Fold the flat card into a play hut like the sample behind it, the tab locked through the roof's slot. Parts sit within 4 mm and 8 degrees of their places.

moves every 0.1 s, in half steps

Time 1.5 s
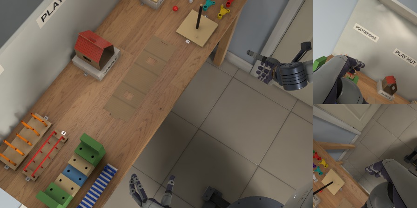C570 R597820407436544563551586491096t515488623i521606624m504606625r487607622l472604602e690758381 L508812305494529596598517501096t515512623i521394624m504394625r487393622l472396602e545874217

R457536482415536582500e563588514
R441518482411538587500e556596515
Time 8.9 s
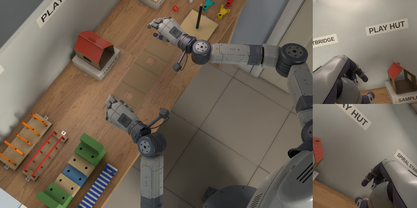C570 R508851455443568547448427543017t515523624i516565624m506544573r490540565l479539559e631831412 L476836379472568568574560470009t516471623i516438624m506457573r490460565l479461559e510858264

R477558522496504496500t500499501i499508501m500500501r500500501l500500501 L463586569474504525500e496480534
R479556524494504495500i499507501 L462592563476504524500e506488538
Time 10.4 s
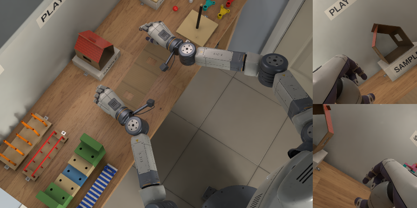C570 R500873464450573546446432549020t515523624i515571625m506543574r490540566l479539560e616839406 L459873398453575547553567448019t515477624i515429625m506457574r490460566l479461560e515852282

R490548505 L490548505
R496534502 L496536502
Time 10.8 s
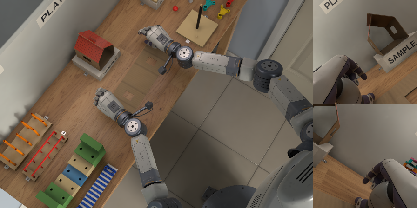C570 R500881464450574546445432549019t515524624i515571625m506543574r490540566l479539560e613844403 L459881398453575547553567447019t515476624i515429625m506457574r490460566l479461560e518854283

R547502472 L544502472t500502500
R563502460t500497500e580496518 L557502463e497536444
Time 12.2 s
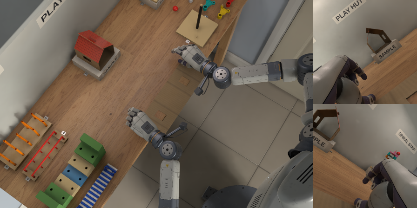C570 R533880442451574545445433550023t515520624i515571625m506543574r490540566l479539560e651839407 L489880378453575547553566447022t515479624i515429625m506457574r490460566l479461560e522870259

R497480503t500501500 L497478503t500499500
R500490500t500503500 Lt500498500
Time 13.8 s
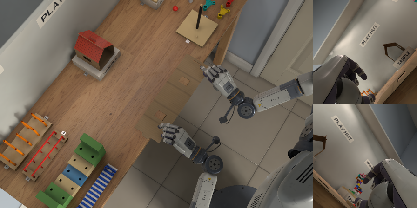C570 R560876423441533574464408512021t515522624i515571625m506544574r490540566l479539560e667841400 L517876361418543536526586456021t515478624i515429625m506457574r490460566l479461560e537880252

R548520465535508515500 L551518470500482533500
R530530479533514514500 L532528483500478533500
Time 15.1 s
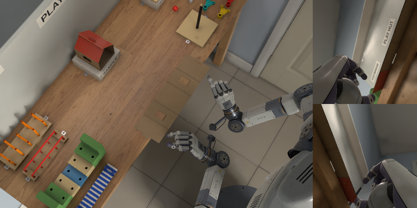C570 R567888418456488589479405477021t515522624i515571625m506543574r490540566l479539560e656863388 L524887355400505506502592461021t515478624i515429625m506457574r490460566l479461560e549880267

R480500517 L480504517499500499500
R471500520i500496500 L473504521t500495500i500504500
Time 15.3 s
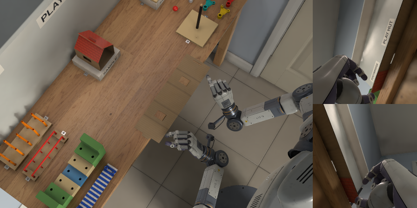C570 R565887420455487588480405476016t515525624i515569625m506543574r490540566l479539560e654863388 L522887357400505506503592461016t515475624i515431625m506457574r490460566l479461560e548880268

R473502518t500504500i500496500 L471502520t500496500i500504500
R477500514t500504500i500496500 L477500514t500496500i500504500
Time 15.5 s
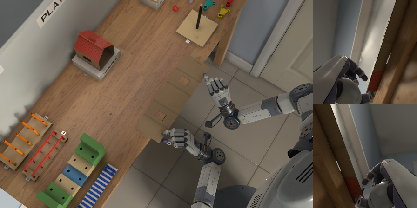C570 R562888422455487588480405476013t515527624i515567625m506543574r490540566l479539560e652864388 L519888359400505506503592461013t515472624i515433625m506457574r490460566l479461560e548879270

R484500512t500504500i500496500 L485500511t500496500i500504500
R492500506t500504500i500496500 L492500506t500496500i500504500
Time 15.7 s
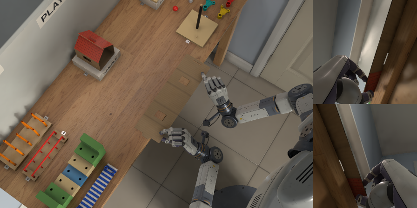C570 R560888423455487588480405476009t515530624i515564625m506543574r490540566l479539560e650865388 L517888360400506506503592461009t515470624i515435625m506457574r490460566l479461560e547878271

Rt500504500i500496500 Lt500496500i500504500
Rt499504500i500495500 Lt500496500i500504500
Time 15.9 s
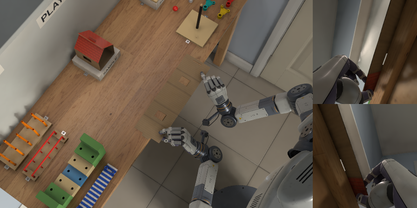C570 R560888424455487588480405476006t515532624i516562625m506543574r490540566l479539560e650865388 L517888360400506506503592461005t515468624i515438625m506457574r490460566l479461560e547878271

Rt499504500i500495500 Lt500496500i501505500
Rt500504500i501495500 Lt500496500i501505500
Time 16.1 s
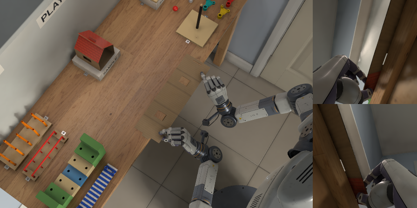C570 R560888424455487588480405476002t515535624i516559626m506543574r490540566l479539560e650865388 L517888360400506506503592461002t515465624i516440625m506457574r490460566l479461560e547878271

Rt500504500i500495500 Lt500495500i501505500
Rt500505500i500495500 Lt500495500i500505500
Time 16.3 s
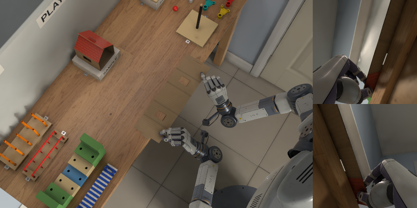C570 R560888424455487588480405476000t515537624i516556626m506543574r490540566l479539560e650865388 L517888360400506506503592461000t515463625i516444626m506457574r490460566l479461560e547878271

Rt500505500i500495500 Lt500495500i500505500
R500498500503500497500t500503500 L500498500499500501500t500497499i500503499
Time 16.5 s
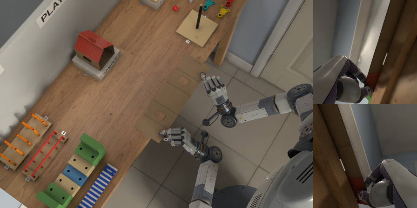C570 R560888424455487588480405476000t515539625i516555626m506543574r490540566l479539560e650865388 L517888360400506506503592461000t516461625i516445626m506457574r490460566l479461560e547878271

R500494500505500494500t501507497i502491496m500500499r500500499l500500499 L500496500495500506500t501489495i502511495m500500498r500500498l500500498
R500488500509500490500t501515494i503484493m500500497r500500497l501500497 L500490500489500512500t501482492i503518491m500500497r500500497
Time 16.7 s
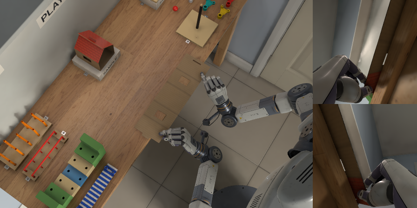C570 R560887424455487588478406475000t515539625i516553626m506543574r490540566l479539560e651864388 L517887360400504506501591460000t516460624i516446625m506457574r490460566l479461559e547878271

R499482499515500484500t502522490i504479490 L501482501483500519500t502479491i504520491m500500497r500500497l501500497
R498476496519500479500t502521491i504480491m500500497r500500497l501501497 L502478504476500524500t501480492m500500497r500500497
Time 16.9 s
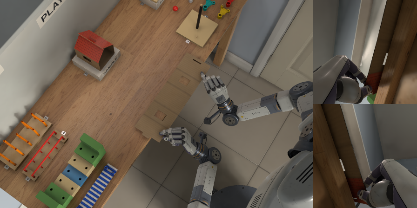C570 R560885424454485588473408470000t515540624i517552625m506544572r490540564l479539558e652862390 L517885360400498506496589455000t516459624i516447625m506457572r490460564l479461557e545878270

R497474495521500476500m500500497r500500497l501500497 L503476505473502527500m500500497r500500497l501499497
R494474495521502476500m500500497r500500497l500500498 L503474508476504527500m500500497r500500497
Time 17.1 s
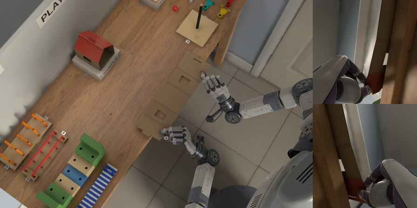C570 R560883423453482587466413464000t515541624i516552625m506544570r490540562l479540556e655859392 L517883361401490506488583446000t516459624i516447625m506457570r490460562l479461556e542878269

R490474496522502479500m500500497r500500497l500500498 L502474510476504527500m500500497r500500497l500500498
R487474496523500480500 L498476514475504528500m500500497r500500497l500500498
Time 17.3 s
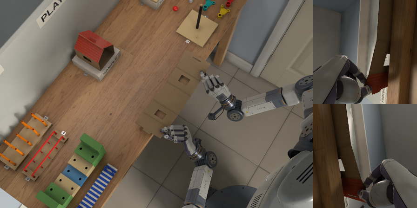C570 R559880423453479586459419458000t515540624i517552625m506544568r490540560l479540555e656856394 L517880362402481509479577440000t515459624i516447625m506457568r490460560l479460554e539877267

R483476498525498484500m500500497r500501497l500501498e498476520 L495478517476506530500
R480478501528496487500 L493480520476508530500m500500497r500499498l500499498
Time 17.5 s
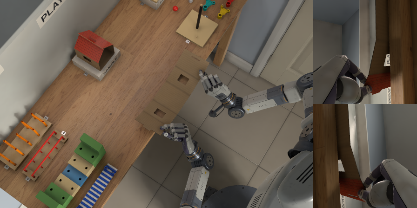C570 R557877422451475583455426451000t515540624i517552625m506544567r490540559l479540554e656854396 L517877363405472513470569434000t515459624i517447625m506456566r490460559l479460553e535875266

R476480503529494488500m500500497l500501498 L493478523476508527500
R475482501531494490500r500501498 L489480525474508525500
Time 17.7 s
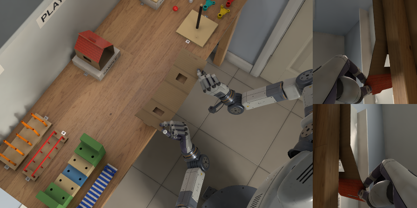C570 R555874423448468579453433442000t515540624i517552625m506544565r490541558l478541552e655852398 L516874366409463518462560429000t515459624i517447625m506456565r490459558l479459552e531874265

R473482500528492490500 L490480526474508525500m500499498r499499499l500499499
R472482502528492490500m500501499r499501499l500501499 L489480528473510527500e450470493
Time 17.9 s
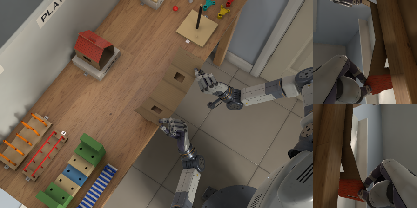C570 R552872422445462574452441435000t515540624i517552625m506544564r490541557l478541552e654851399 L516872369413457524455549425000t515459624i517448625m506456564r490459557l478459552e526871264

R470482500526490491500 L490482529473512524500e450468496
R472484499526488491500 L492482530473512524500t503481492i503518492r500499499
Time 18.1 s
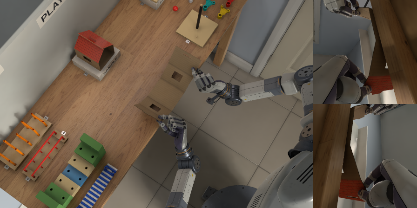C570 R549870422442457569453449428000t515540624i517552625m506545563r490542556l478542551e653850400 L515869372418452532448538423000t514459624i517448625m506455563r490459557l478458551e521868264

R473484497525486493500r500502499 L495484530476514524500
R474486496525486493500 L499484531476516524500
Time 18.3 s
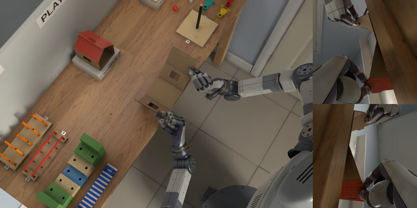C570 R546868422437452562455458421000t515541624i517552625m506545563r490542556l478542551e651848402 L515867375424449540442526423000t515459624i519448625m506455563r490458556l478458551e517865263

R477486490524484492500 L503484530474518523500
R482488487522484490500 L509486526473518521500
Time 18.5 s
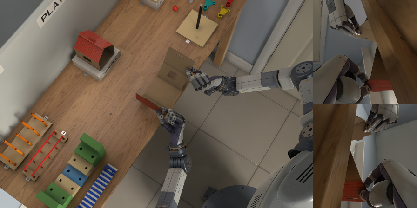C570 R543866420433449554458466416000t514541624i517552625m506545563r490543555l478542551e650847403 L515866379431446549436514425000t515459624i520448625m506455563r490458556l478458551e513861263

R485488484522484490500 L511488523473518518500
R486488482522484490500 L511490523471516517500t503481491r500499499
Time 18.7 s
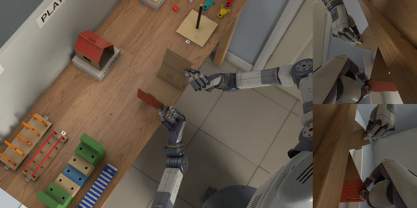C570 R542865419429448548461472412000t514541624i517552625m506545563r490543555l478542551e649844404 L516865381437447556432505427000t515459624i520448625m506455563r490458556l478458551e509857262

R485490481522482487500 L513492525470518516500
R483492480522482485500 L514494523470518516500t504481492i500517491
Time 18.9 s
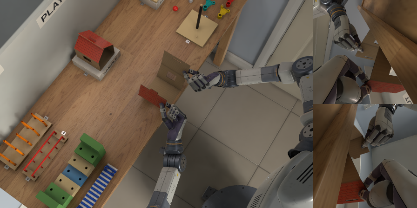C570 R540864416424447537467483407000t514541624i517552625m506545563r490543555l478542551e649842406 L518864384445450567426491433000t515458623i520448625m506455563r490457556l478458551e505853261

R483492477522482485500 L516494525470518516500
R482494476524484482500t506520492 L516498525470514513500
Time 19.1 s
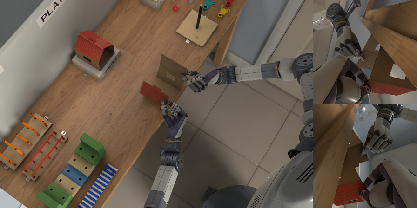C570 R538863413419449528472492404000t513541624i517552625m506545563r490543555l478542551e649839407 L520863387452455575423480439000t514458623i519448625m506455563r490457556l478458551e502849262

R482496476527484479500 L513500525468512512500t506481492i501517492e481464510
R483500477527490479500 L513502522468508514500e484468512
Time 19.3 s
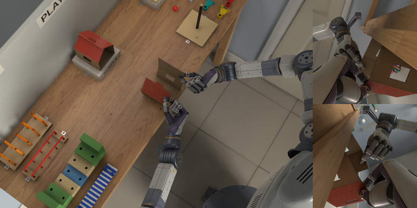C570 R536862410414452519477503403000t513541624i517552625m506545563r490543555l478542551e649836409 L522863390457462582422470445000t514458623i519448625m506455563r490457556l478458551e500846262

R485502478527496479500 L511502518471506517500
R489504482524498482500e505466512 L511502515477502514500
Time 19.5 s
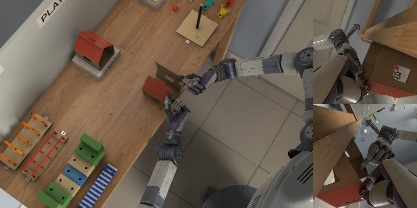C570 R534862408411457513479514403000t513541624i517552625m506545563r490543555l478542551e650833410 L523864392461468586423460450000t514458623i519448625m506455563r490457556l478458551e499843264

R492504488518498486500e498470511 L506502511484500509500
R495504493509500492500 L503502508490500505500t507482492
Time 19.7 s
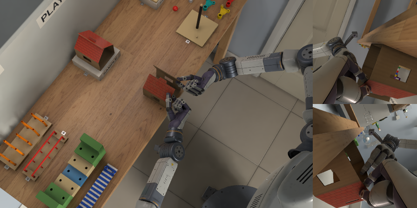C570 R533862406409461510481522404000t513541624i517552625m506545563r490543555l478542551e650829411 L524864393462472588425454453000t514458623i519448625m506455563r490457556l478458551e497838266

R499504499504500496500 L500502503
hold
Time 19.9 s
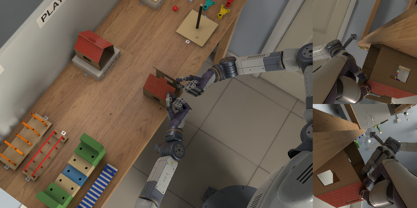C570 R533862406408462509481524405000t513541624i517552625m506545563r490543555l478542551e650828411 L524864393463473589425452454000t515458623i519448625m506455563r490457556l478458551e497837267

hold
hold
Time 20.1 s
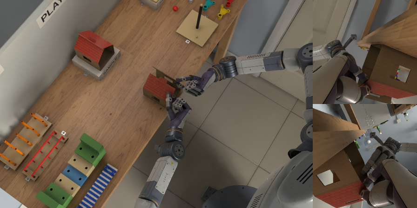C570 R533862406408462509481524405000t513541624i517552625m506545563r490543555l478542551e650828411 L524864393463473589425452454000t515458623i519448625m506455563r490457556l478458551e497837267

R500504500504500496500 Lt508482492i501518491
R500504500509500492500t508519492e504484504 L499502501501500499500
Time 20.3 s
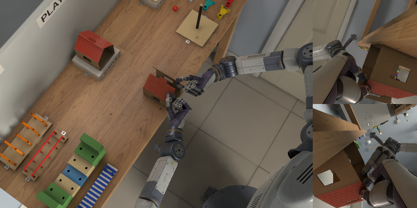C570 R533862406408462509481524405000t513541624i517552625m506545563r490543555l478542551e650828411 L524864393463473589425452454000t515458623i519448625m506455563r490457556l478458551e497837267

R500506500514500491500e502474507 L499502499505500497500
R500506500515500489500 L499502499505500497500t509481492i502517492
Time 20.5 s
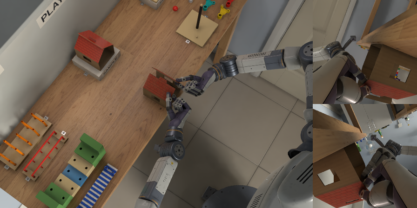C570 R533862405407465507482530406000t513541624i517552625m506545563r490543555l478542551e650825412 L524864393462472588425454453000t514458623i517448625m506455563r490457556l478458551e498839266

R499504499515500489500e498468509 L499500499505500497500
R499504499515500489500 L500500500505500497500
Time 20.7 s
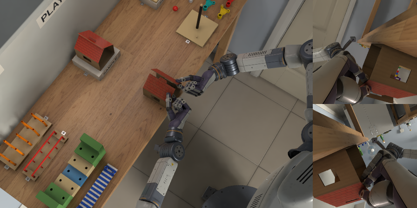C570 R532863405405468505483536408000t513541624i517552625m506545563r490543555l478542551e650822413 L524864393462471588424455452000t516458623i521448625m506455563r490457556l478458551e498841265

R499504499516500488500e495466509 L497502500505500497500i500519490
R499504499516500488500 L497502500505500497500e509524490
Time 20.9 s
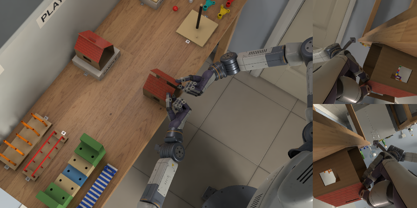C570 R532863405404472503485542411000t513541624i517552625m506545563r490543555l478542551e650819414 L524864393462469587424457452000t516458623i520448625m506455563r490457556l478458551e499843265

R499502499515500489500e497470506 Le508518491
R500504497514500491500 Lt511481492i503516493
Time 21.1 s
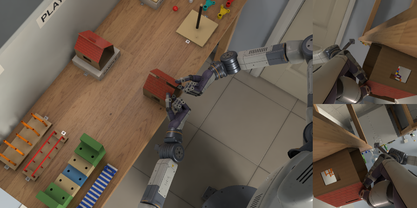C570 R532863405403475502486548413000t513541624i517552625m506545563r490543555l478542551e650816414 L524864393461469587423459451000t514459623i517448624m506455563r490457556l478458551e500845264

R499504499 L501500501496500502500
R499504499504500496500e495488503 L503502503490500505500
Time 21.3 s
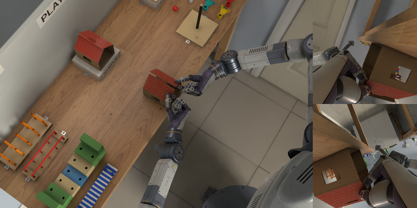C570 R532863404403477501487551415000t514541624i517551625m506545563r490543555l478542551e650815414 L524864393461469587424458451000t514459624i517448625m506455563r490457556l478458551e500844264

Rt509521491i504482491e495488503 L502502504489500506500
L502504504489502506500
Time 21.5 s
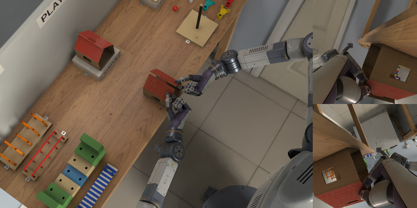C570 R532863404402478501488552416000t514540624i517551625m506545563r490543555l478542551e650813415 L524864393462471588425454453000t514459624i517448625m506455563r490457556l478458551e498840265

R499506499501500499500e493494502 L503504503496502502500
R499506499504500496500e496488502 L501504501504500496500
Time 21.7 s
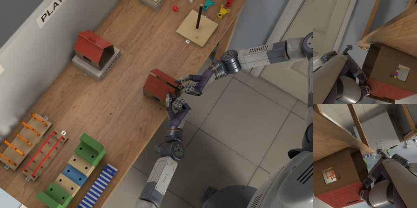C570 R532863404402478501488553416000t514540624i517551625m506545563r490543555l478542551e649813415 L524863393463473589425452454000t515459624i517448625m506455563r490457556l478458551e497838266

Ri503483492e495490503 L500504500e515536486
Le508522491
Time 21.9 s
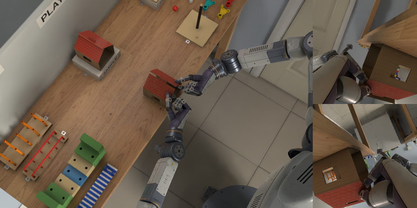C570 R532863404402480501488554417000t514540624i517551625m506545563r490543555l478542551e649811415 L524864393462471588425455452000t515459624i517448625m506455563r490457556l478458551e499842265

hold
hold
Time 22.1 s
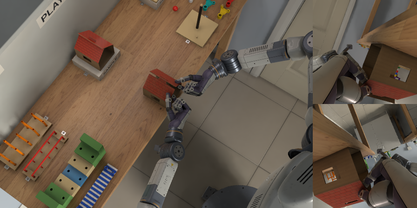C570 R532863404402480500488554417000t515540624i519551625m506545563r490543555l478542551e649811415 L524864393462471588425455452000t515459624i517448625m506455563r490457556l478458551e499843264

R497506500496500502500 L502504504497502503500
R499506499493500505500 L503504505493502505500
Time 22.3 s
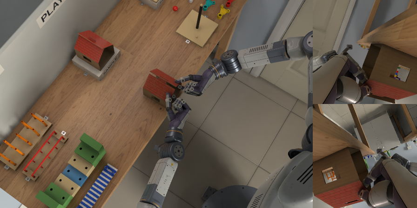C570 R532863404402478501488553416000t515540624i519551625m506545563r490543555l478542551e649811415 L524864393463472588425453453000t515459624i517448625m506455563r490457556l478458551e499842265

L503504505490500505500
R496506499496498502500 L503506505490500505500
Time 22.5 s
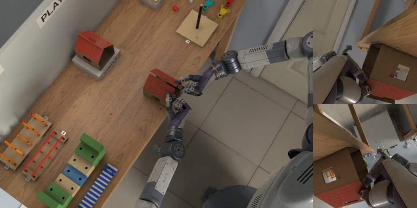C570 R532863404403477501487552416000t515540624i519551625m506545563r490543555l478542551e649812415 L524864393463474589426450454000t515459624i517448625m506455563r490457556l478458551e497838266

hold
R497508497499500499500
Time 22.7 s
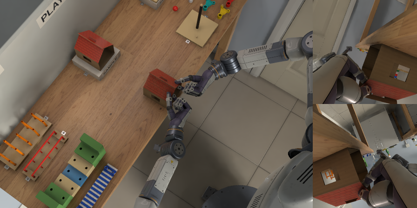C570 R532864404403477501488551415000t515541624i519551625m506545563r490543555l478542551e648812415 L525864394463475589427449455000t515459624i517448625m506455563r490457556l478458551e497836268

R499504499501500499500t509521491i502481491e496492502 L500504500501500499500
R500502500e496488502 L499502499503500497500
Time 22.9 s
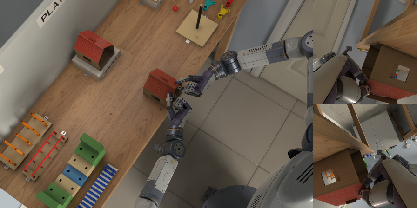C570 R532864404403478500488552416000t515541624i517552625m506545563r490543555l478542551e648812415 L525864393463474589426450455000t515459624i517448625m506455563r490457556l478458551e497836267

Re493492502
Ri503482492
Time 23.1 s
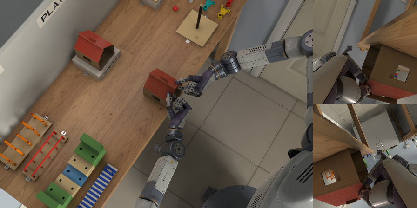C570 R532864404402478500488552415000t515541624i517552625m506545563r490543555l478542551e648811415 L525864393463474589426450455000t515459624i517448625m506455563r490457556l478458551e497837267

hold
hold
Ri502481491
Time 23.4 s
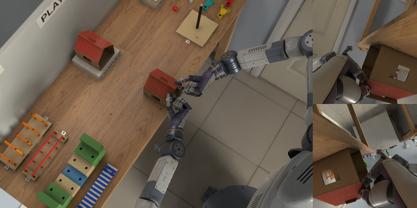C570 R532864404403478500488552415000t516541624i519552625m506545563r490543555l478542551e647811415 L525864393463474589426450455000t515459624i517448625m506455563r490457556l478458551e497837267

R497502500 L499502499501500499500
R496502499 L497502497
